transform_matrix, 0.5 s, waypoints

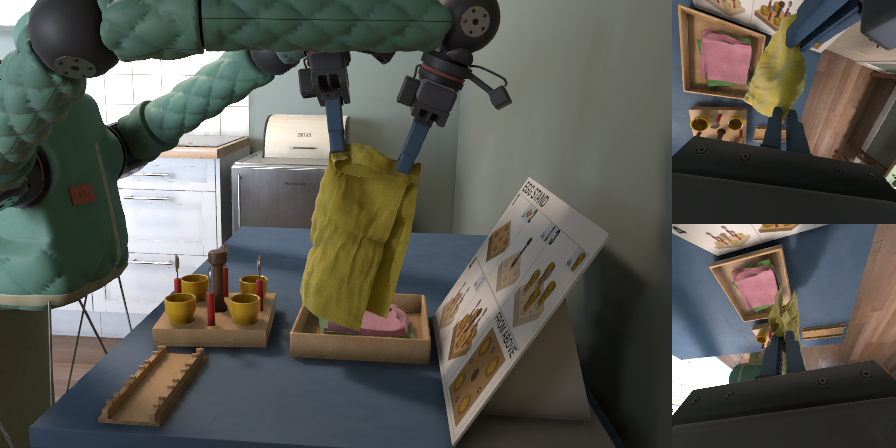R 895 -371 306, -35 5 -93, 13 -99 -10, 7. L 798 -378 329, 18 -27 -95, 12 -95 29, 8. Base. Camera 993 -1276 419, -21 95 -22, 98 22 2
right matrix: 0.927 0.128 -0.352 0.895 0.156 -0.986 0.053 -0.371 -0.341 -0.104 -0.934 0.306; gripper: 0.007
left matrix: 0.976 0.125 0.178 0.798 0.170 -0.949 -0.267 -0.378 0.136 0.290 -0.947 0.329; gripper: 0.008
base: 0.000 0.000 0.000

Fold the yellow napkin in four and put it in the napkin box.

right matrix: 0.909 0.130 -0.396 0.888 0.160 -0.986 0.043 -0.330 -0.385 -0.102 -0.917 0.312; gripper: 0.004
left matrix: 0.980 0.133 0.148 0.794 0.166 -0.957 -0.239 -0.336 0.110 0.258 -0.960 0.341; gripper: 0.007
base: 0.000 -0.001 0.000
